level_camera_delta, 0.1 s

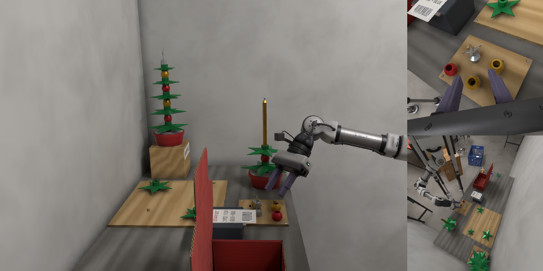R 190 451 1132, -58 71 -41, -57 0 82, 44. Base. Camera 512, -1 24 97, 100 4 0

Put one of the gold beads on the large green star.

R498514488500499500500 B500500500
